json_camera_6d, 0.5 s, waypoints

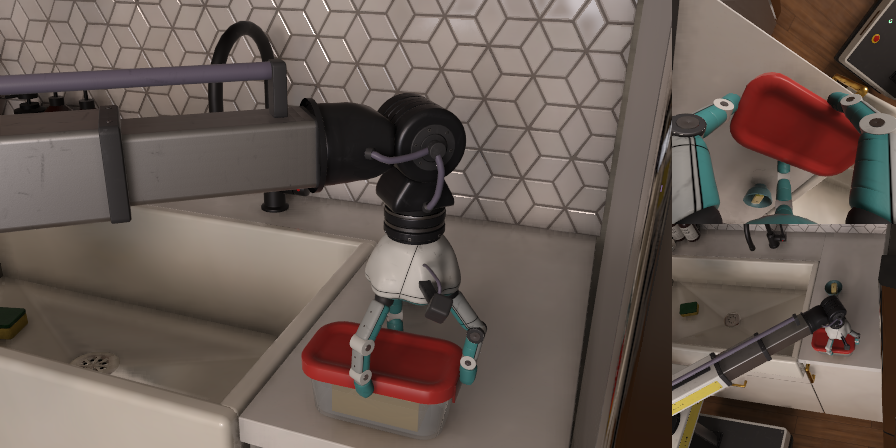R 78 144 744, 1 91 40, -94 -13 33, 107, tips 0 -61 147, 54 30 147, -54 30 147. Camera 495, 0 -92 -39
{"arm": {"position": [0.078, 0.144, 0.744], "rotation": [-0.353, 0.382, -0.854, -0.936, -0.133, 0.327], "gripper": 0.107, "thumb": [0.000, -0.061, 0.147], "index": [0.054, 0.030, 0.147], "middle": [-0.054, 0.030, 0.147]}}

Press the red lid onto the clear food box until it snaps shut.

{"arm": {"position": [0.078, 0.150, 0.746], "rotation": [-0.353, 0.383, -0.854, -0.935, -0.133, 0.328], "gripper": 0.092, "thumb": [0.000, -0.050, 0.148], "index": [0.031, 0.022, 0.147], "middle": [-0.031, 0.022, 0.146]}}
